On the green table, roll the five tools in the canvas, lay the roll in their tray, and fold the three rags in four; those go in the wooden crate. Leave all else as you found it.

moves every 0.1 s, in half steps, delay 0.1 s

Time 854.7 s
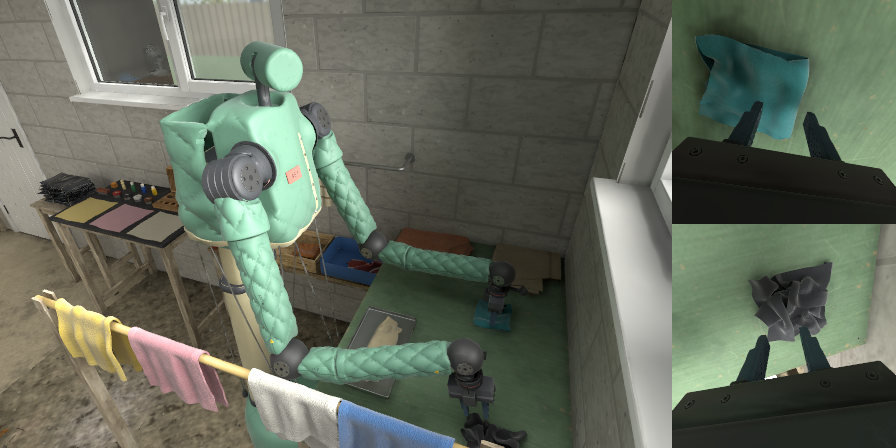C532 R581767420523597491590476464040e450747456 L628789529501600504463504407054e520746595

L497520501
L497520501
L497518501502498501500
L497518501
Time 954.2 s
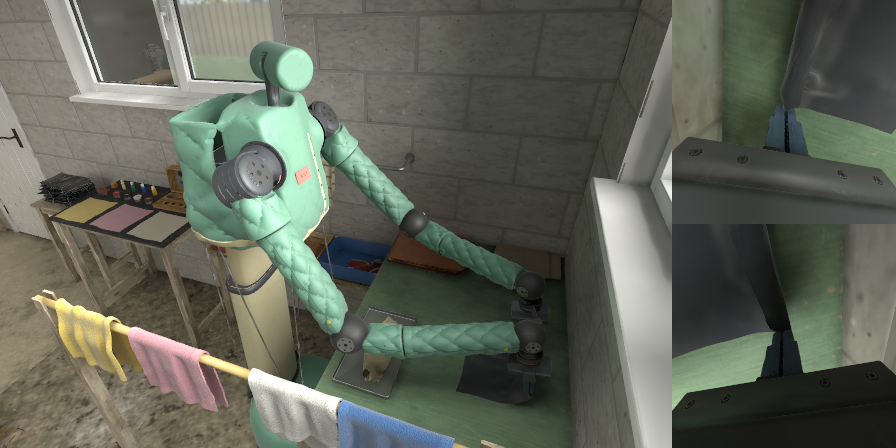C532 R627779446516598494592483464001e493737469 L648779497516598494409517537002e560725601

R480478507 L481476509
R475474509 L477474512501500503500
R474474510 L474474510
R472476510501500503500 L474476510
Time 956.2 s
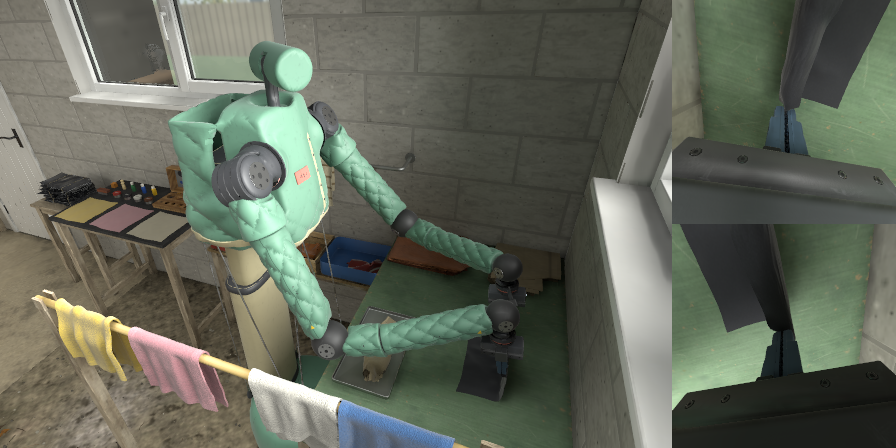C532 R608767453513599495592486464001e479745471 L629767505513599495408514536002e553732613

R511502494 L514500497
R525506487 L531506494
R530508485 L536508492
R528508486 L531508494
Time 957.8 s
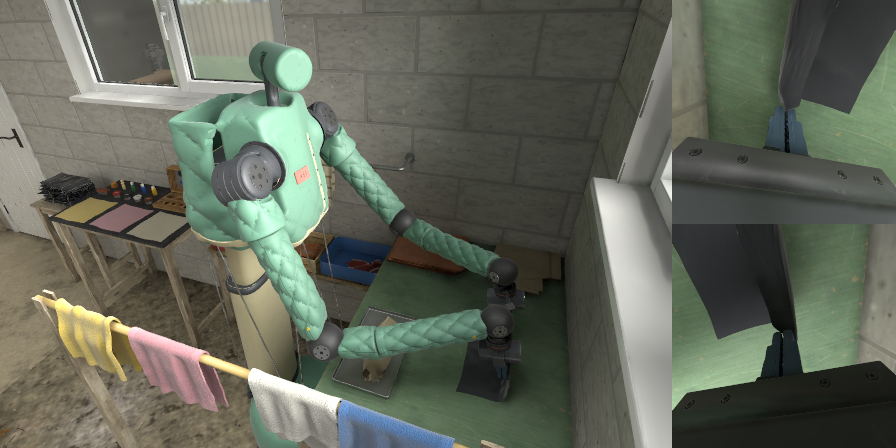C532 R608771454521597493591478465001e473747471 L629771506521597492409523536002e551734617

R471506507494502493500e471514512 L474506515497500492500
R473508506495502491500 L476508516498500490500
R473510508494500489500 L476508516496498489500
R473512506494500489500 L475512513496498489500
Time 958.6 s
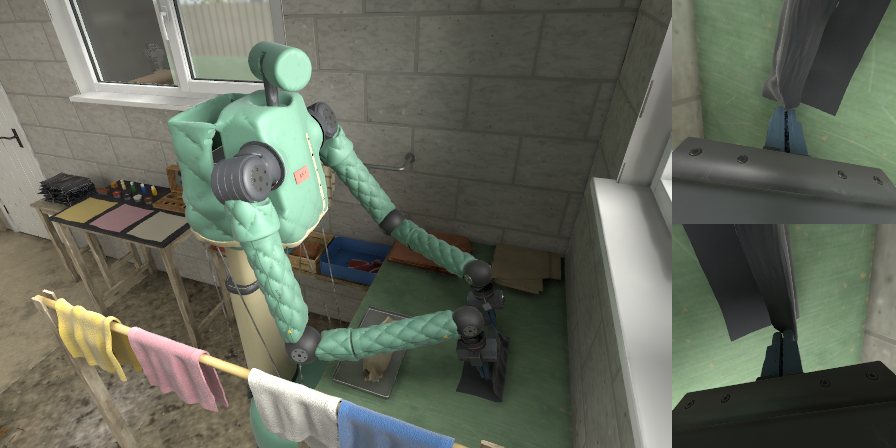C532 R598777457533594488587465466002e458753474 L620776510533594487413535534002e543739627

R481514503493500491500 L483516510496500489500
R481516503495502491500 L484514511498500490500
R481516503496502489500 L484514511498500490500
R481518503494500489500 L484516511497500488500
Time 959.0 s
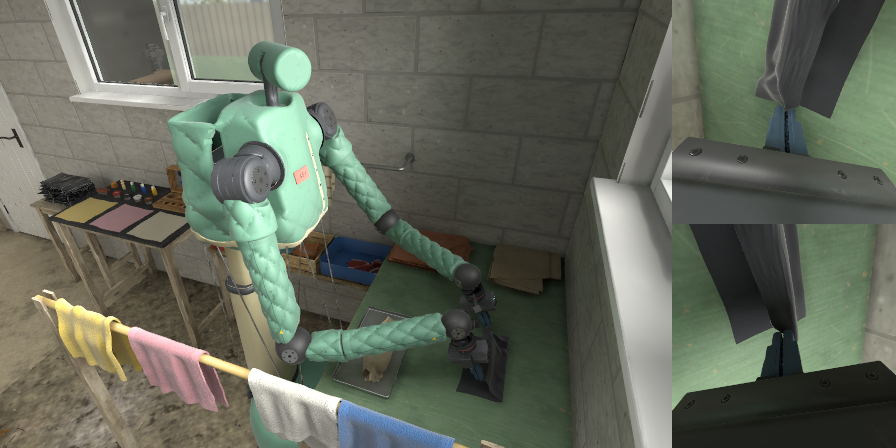C532 R595780459540591485584458467001e450755476 L617780511539591484416542534002e538742631

R484516502494500489500 L487516510497498488500
R484518502493502491500 L487518510497498488500
R485518500493502491500 L488518508496500489500
R487518501496502489500 L488518508498500490500
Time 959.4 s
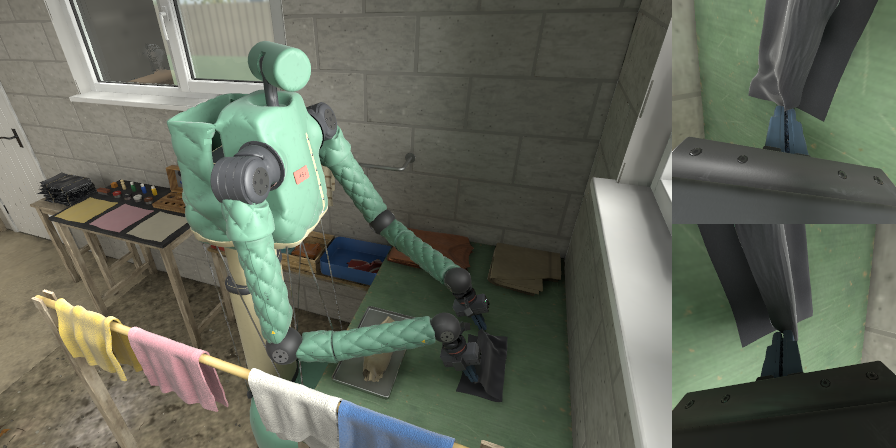C532 R592784460546587482581451468001e443757477 L614784512546587481419550532002e533744635

R487522501496500489500e479504513 L488520508498500490500
R487522499495500491500 L488522508498500490500
R487524499495502491500 L491522507496500489500
R487522499495502491500 L491524507496498489500
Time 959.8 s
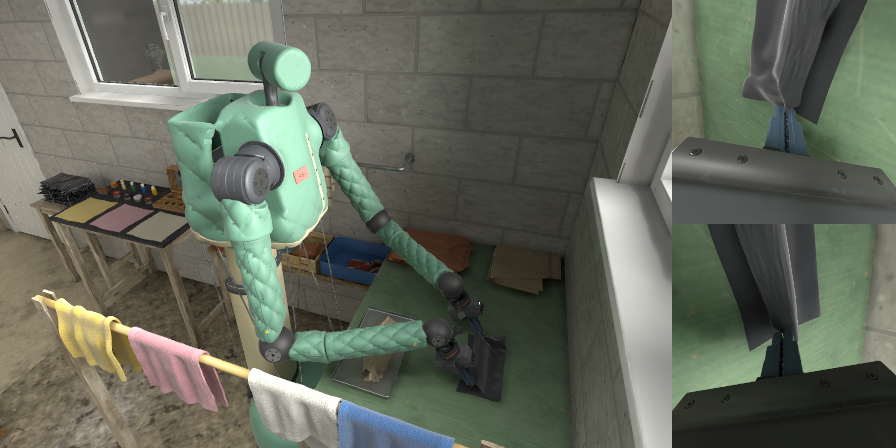C532 R590790461553583480577444470001e435758480 L611789513552583478423556531002e528745639

R489524500495502491500 L492526508498498490500
R489526500495502491500 L492524508498500490500
R492516499496500494500 L496514505499500493500
R494504498497500497500
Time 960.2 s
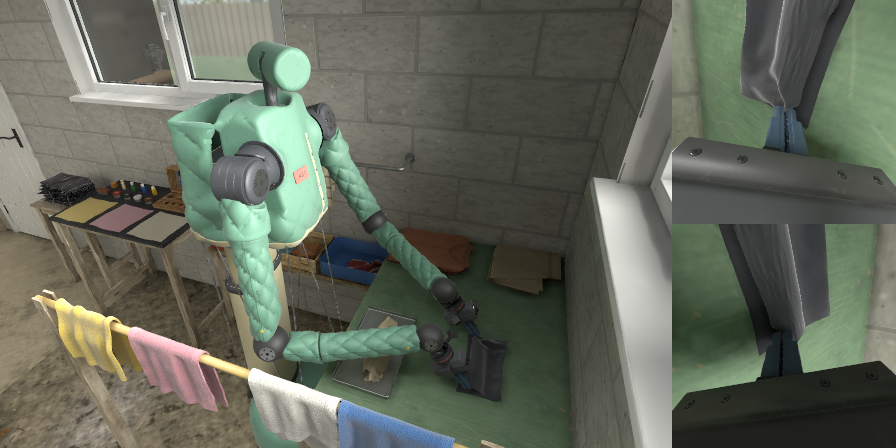C532 R588794461557580478574439471001e432758481 L610794514556579477426561529002e525747640

hold
L500498504
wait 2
R492498499498502499500 L496498505
R486498503 L494498504501498498500
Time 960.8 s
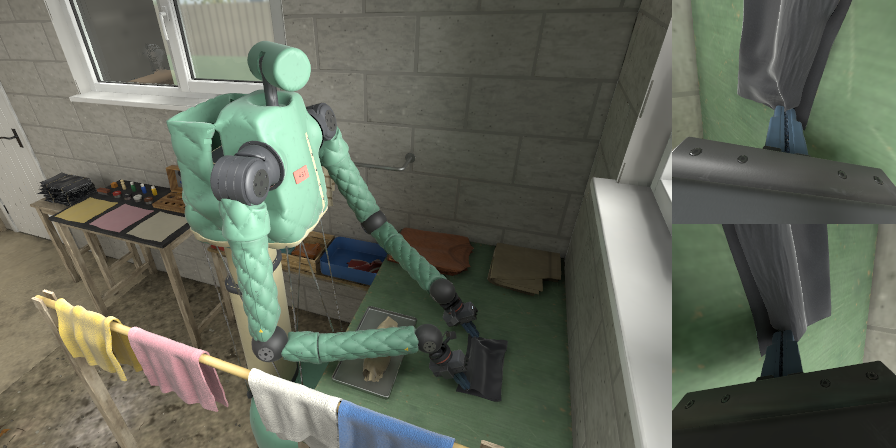C532 R588795461557579478574439471001e430758481 L610795514557579477427562529002e524747641

R483498504 L494498504
R486498503499502497500 L494498504499500497500
R486500503 L492498503499500497500
R488500503499500497500
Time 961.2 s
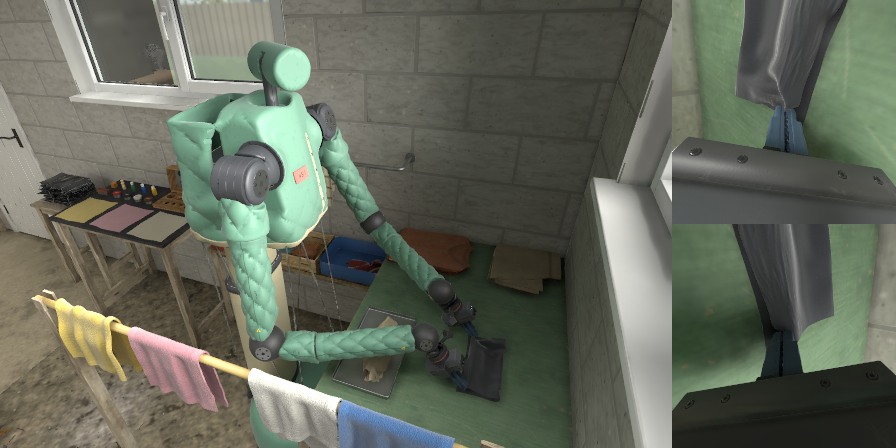C532 R585795462558578478573438471001e427759482 L609795514558578476427562529002e523747641

R493498501498500499500 L497498503
R496498500
L499498502
L499496502501500498500
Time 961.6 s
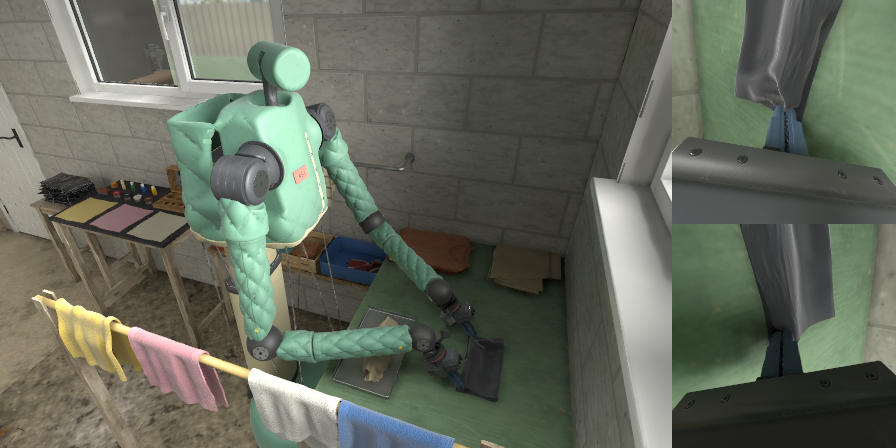C532 R584795463559578477572437471001e426759482 L608795514558578476427563528002e523747641

hold
hold
R498496499500500500517 L499498502500500500516
hold
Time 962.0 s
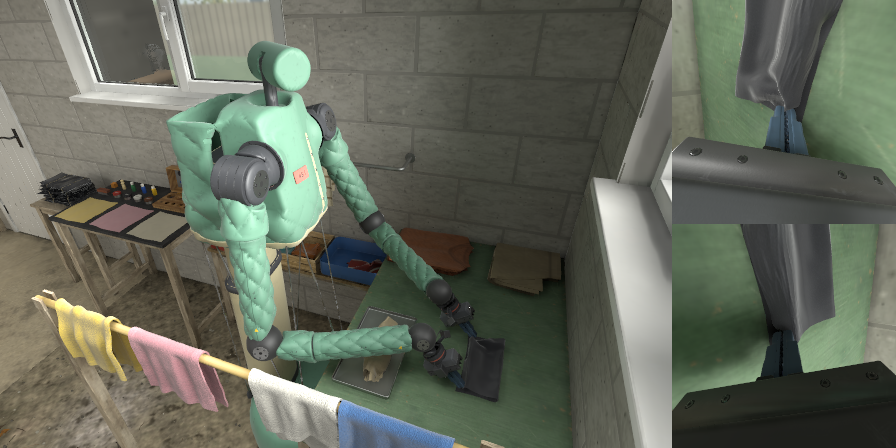C532 R584795463558578477572437471001e426759482 L608795514559578476428563529002e523747641

hold
R497498501
L497496501
R495494502 L495494502
R492490503 L490490502
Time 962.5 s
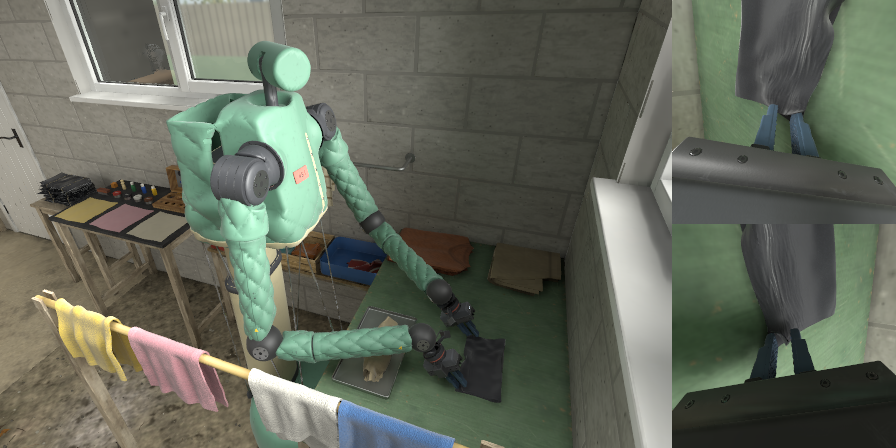C532 R584795463558578477573437471018e426759482 L608795514558578477428563529018e523747642

R488486503 L487488505
R485484504499500502500 L484484506501500503500
R484480506 L482480505
R486478507 L485478504
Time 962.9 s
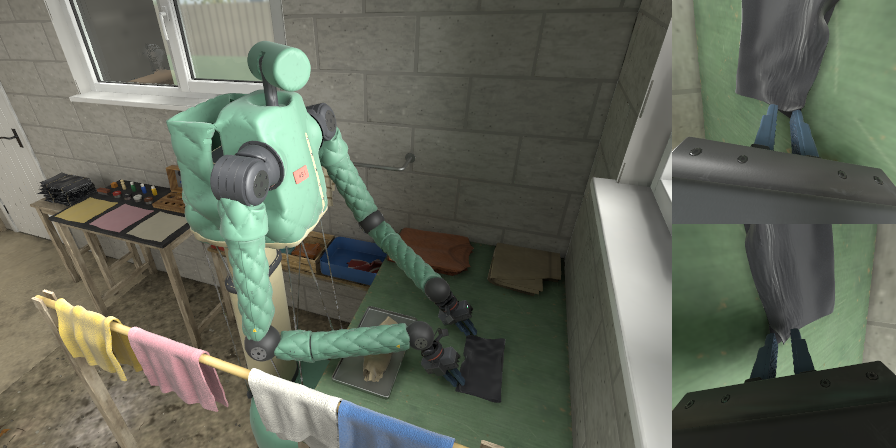C532 R582793464558578477573438472018e424759482 L606792515558578477427562529018e522747643

R488476503502500501500 L488478503
R488476502503500503500e508500501 L491474501501498503500
R489472495503500508500 L493470497500492511500
R486466487505500513500 L493466491499488517500
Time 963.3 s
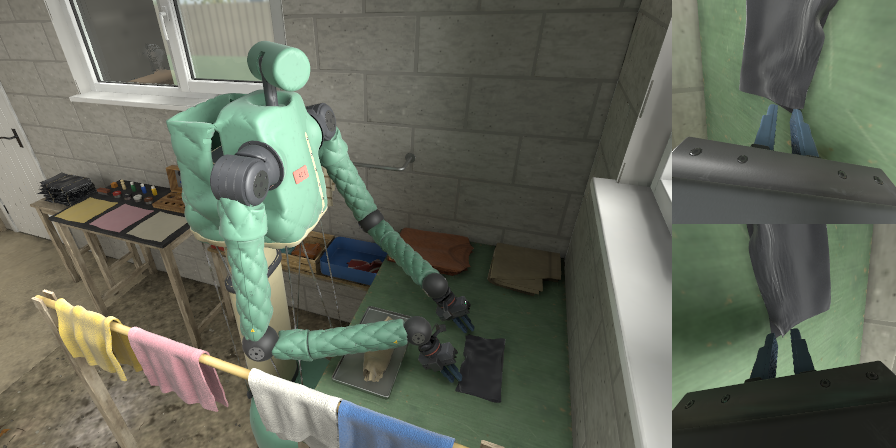C532 R580789464557579478574439471018e423759482 L604789516557579477427561529018e522747644

R482460475504500515500 L492460483498486519500
R480458470506500516500 L490458478498486519500
R477460466506500516500 L489458476498486521500e507506444
R480462465507500514500 L491462476498484521500e505506439
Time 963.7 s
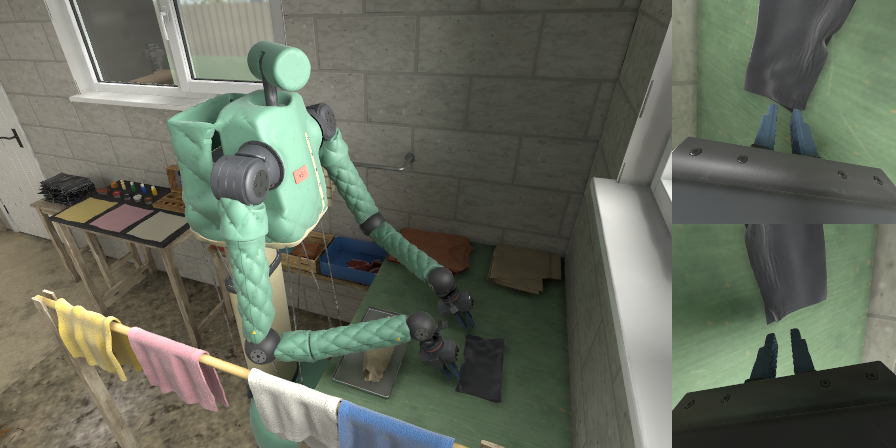C532 R577782460549585481579448469018e426758478 L602781513548585481417552521018e523748637

R485466465505500513500 L493466475498480519500
R487470464504500515500 L498470475498474519500
R492472462504500515500e538492473 L501474472498472521500
R498474458505500513500 L505476467498472521500
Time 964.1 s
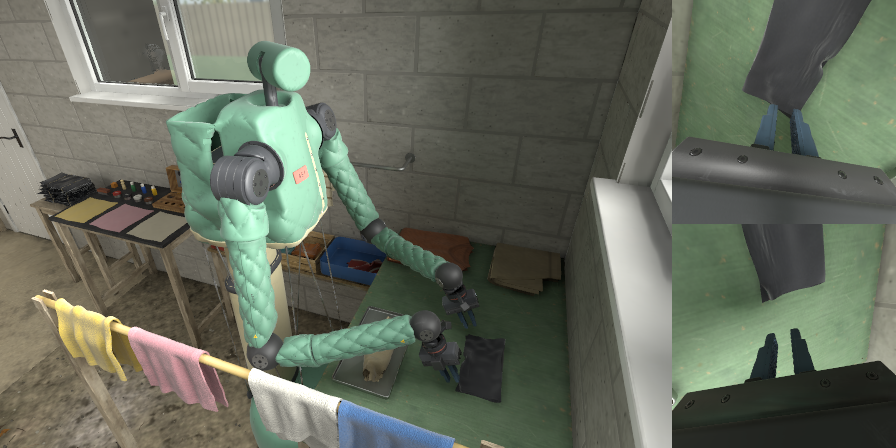C532 R573774452538591485585459467018e431756470 L601774507536592487407537505018e523750621

R502476455505500513500 L509474465496470520500
R505478452505500513500 L511478464496472520500
R508478451505500513500 L513478460498472521500
R507482457503500512500 L512482466499476517500
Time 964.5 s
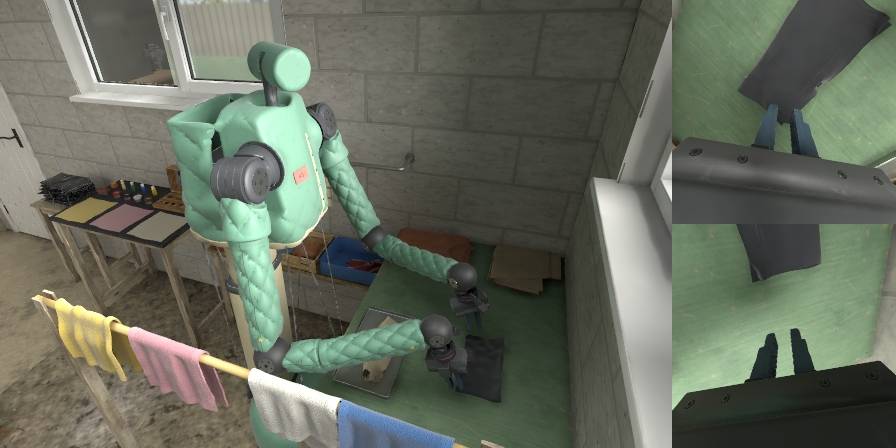C532 R574770441530595489588468465018e439753462 L604770499524597491404523485018e524749604

R503490477 L505490483499486508500
hold
hold
hold
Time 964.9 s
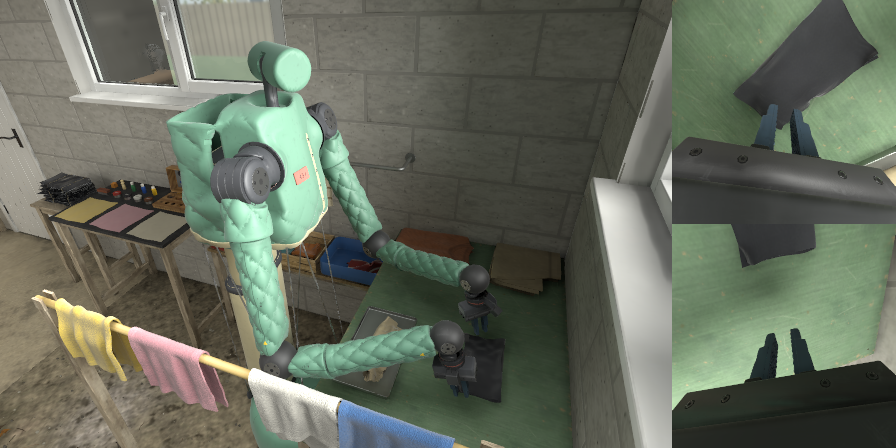C532 R575769437525596490590473465018e441752460 L605769495519598492404517476018e524748600

hold
hold
R502500501
L502498501
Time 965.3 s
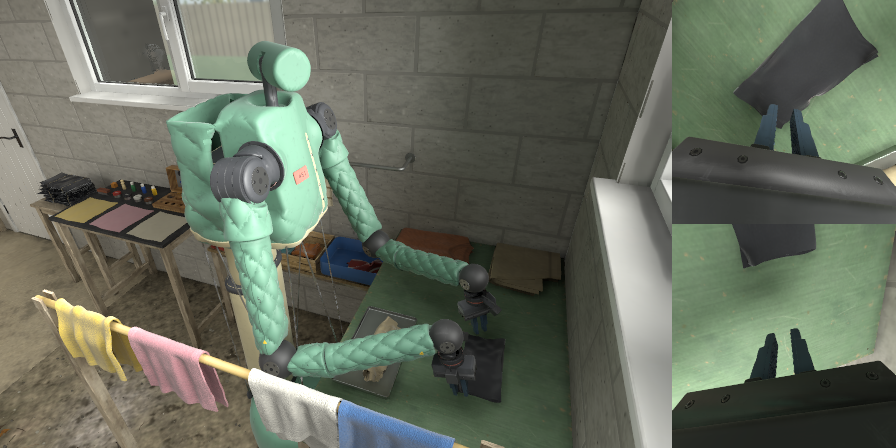C532 R575769437526596490590473465018e441752460 L605769495520598492404517476018e524748600

R501498503 L501498503
hold
hold
R493496491500500500522 L496502485501488503532
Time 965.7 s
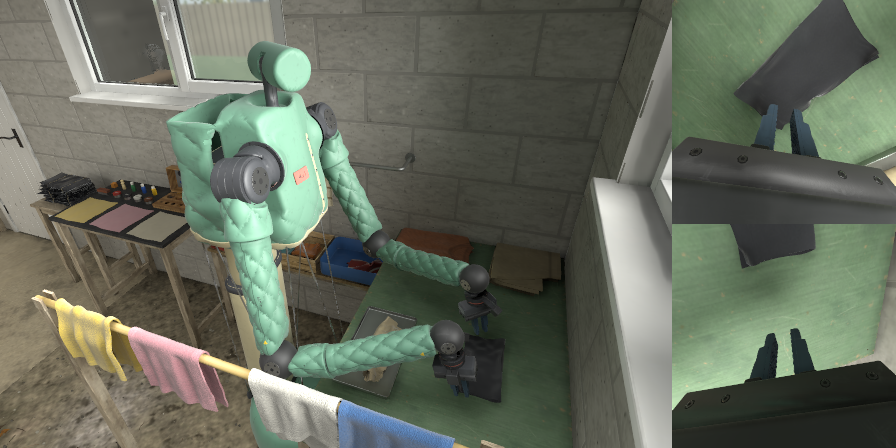C532 R575769437526596490590473465018e441752460 L605769495520598492404517476018e525748600

R489494480e504498495 L494508469500478504500
R487494470 L492512457499472506500
R488496473 L494514463499470506500
R489494476 L494514463499470506500
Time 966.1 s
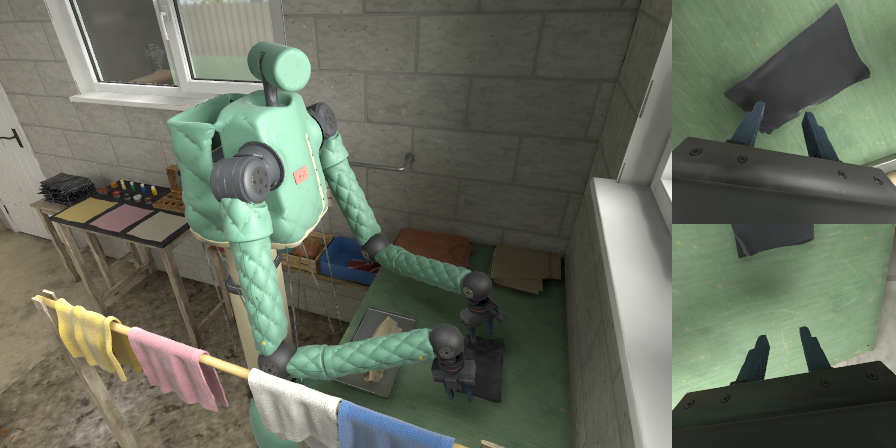C532 R573769432525596490590473465040e440751458 L604771487516599496410513459050e522747589

R489494480 L493514466499472506500
R489492480 L491512466499472506500
R489494480 L491514466499472506500
R491494481 L491514466499472506500
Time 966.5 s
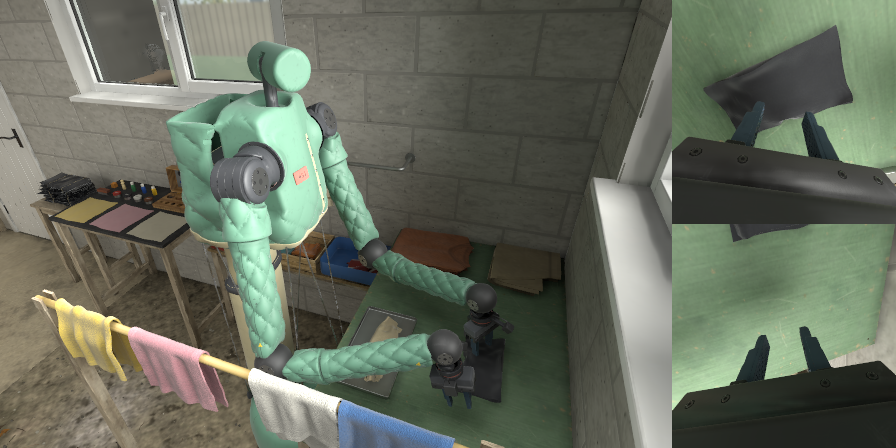C532 R571768427525596490590473465040e438751456 L603775480513599498418510443050e520746581

R492496483 L491516466499472506500
R491494485 L493516466500474504500e509480458
R491494485 L492516468501474503500e523478471
R493494486 L492516468501474503500e522478470
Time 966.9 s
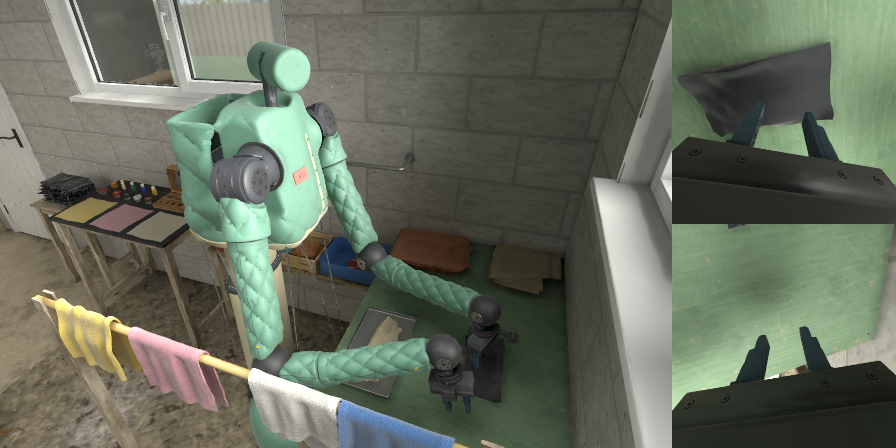C532 R570767423525596490590473465040e437750453 L601779472509600501432507427050e519742570

R494494489 L489518469501476503500e521478467
R492494488 L489520469501476503500e525476472
R492494488 L491522470501476503500e532474477
R494494489 L491520470501476503500e533474475
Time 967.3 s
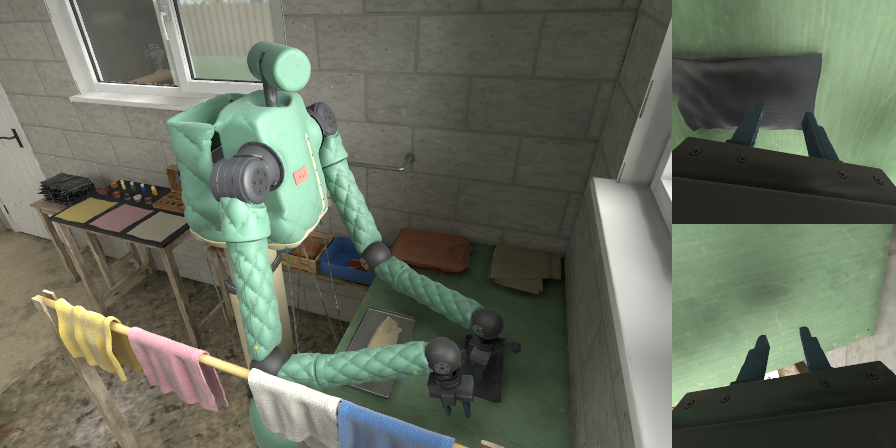C532 R568767420525596490590473465040e436749452 L599783466506600504444507417050e521740567

R495494491 L490520472500476504500e521476467
R495494491 L488522473500476504500e519474467
R494494493 L490520474501478503500e523472471
L492512483500486500500e520478478
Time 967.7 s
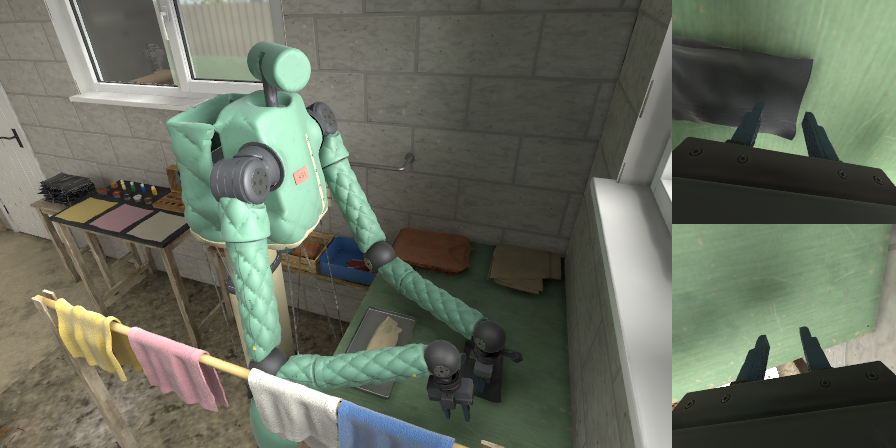C532 R568767417525596490590473465040e435749451 L597789459503600506461506408050e526735562

Le513486486
hold
hold
hold
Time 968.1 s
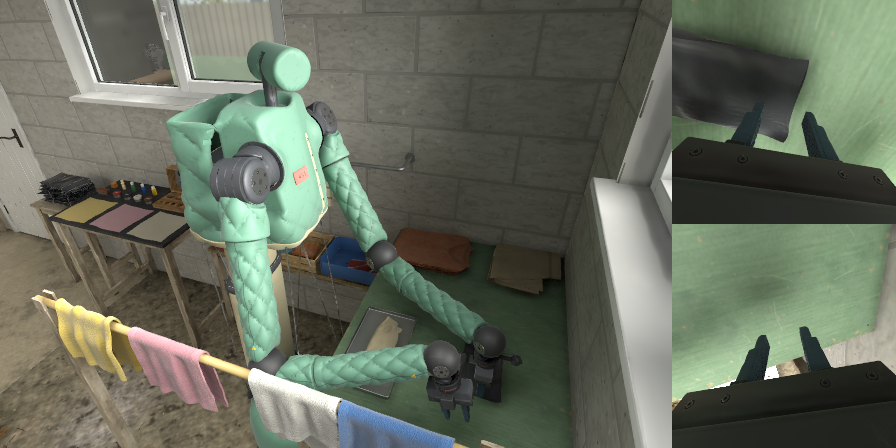C532 R567766417525596490590473465040e435749451 L597790458503600506463506407050e526735562

R499496502
R499494502 L499496502
hold
R498494504
L500496504
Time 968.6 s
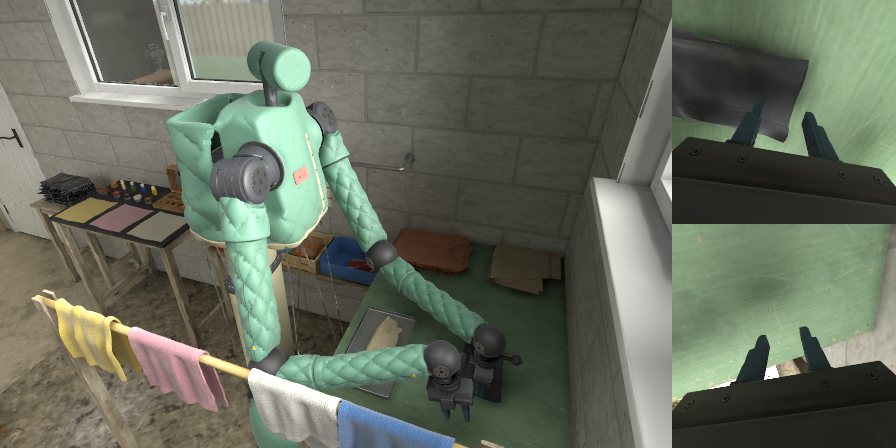C532 R567766417525596490590473465040e435749451 L597790458503600506463506407050e526735562

hold
hold
L497504501
L497512501
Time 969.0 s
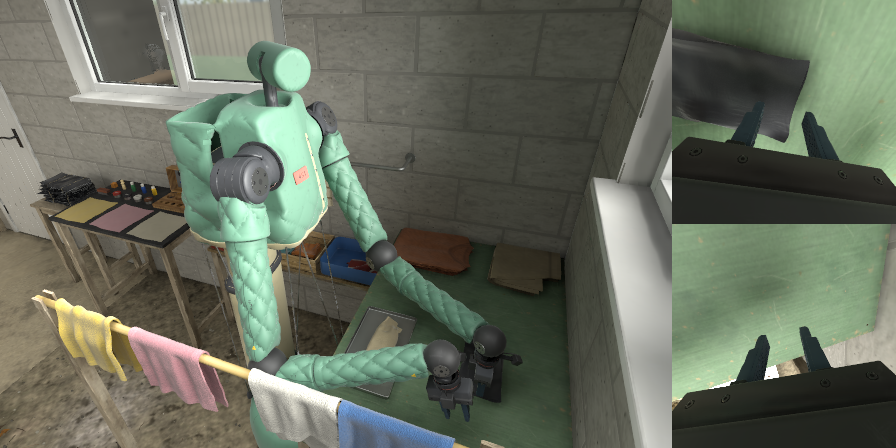C532 R567766417525596490590473465040e435749451 L597790458503600506463506407050e526735562

L497518501
L499518502
L497518501
L497516503
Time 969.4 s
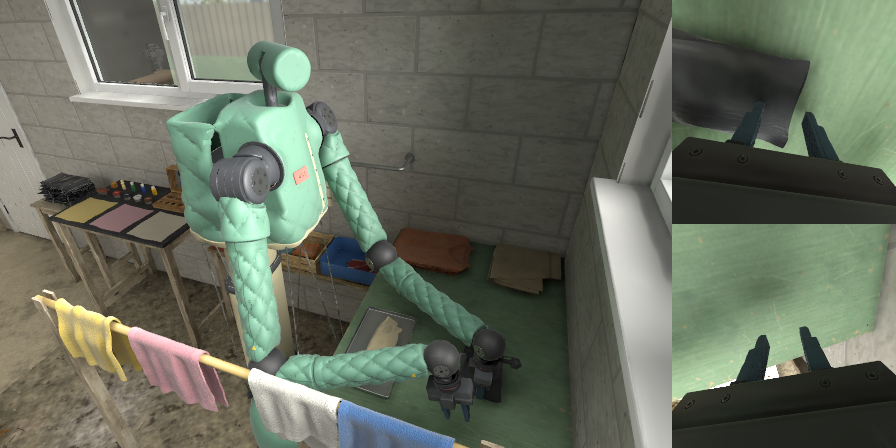C532 R567766417525596490590473465040e435749451 L597794458503600506463506407050e526735561

L497516503
L499516502
L499510502
hold
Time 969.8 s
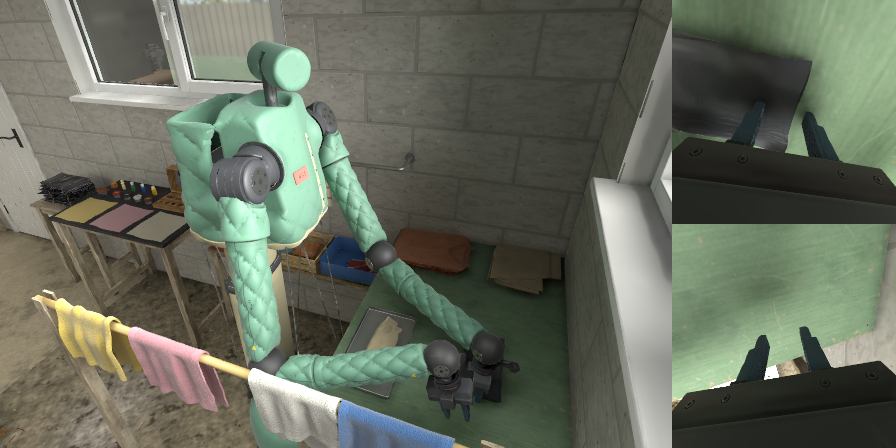C532 R567766417525596490590473465040e435749451 L597798458503600506463506407050e526735561

hold
L501502507500500500492
L503502512
L504502515
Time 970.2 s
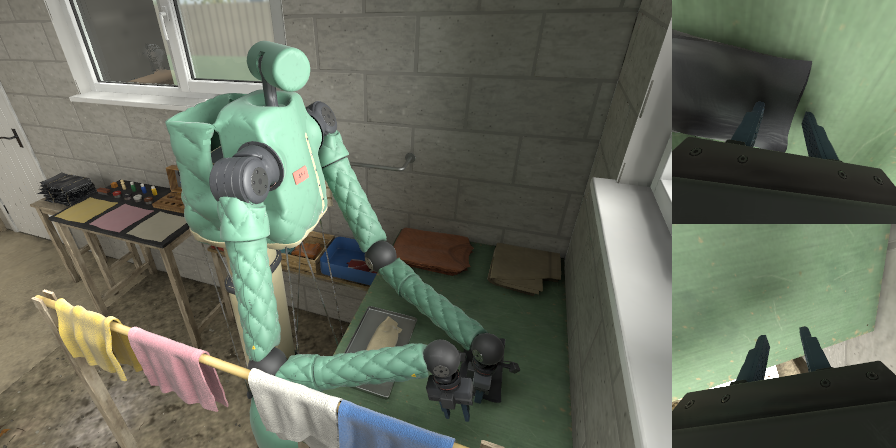C532 R567766417525596490590473465040e435749451 L597798458502600505463505407051e526735561

L505500518503498499492
L505500518503498499492
L504500517501500498492
L503500514500500500492
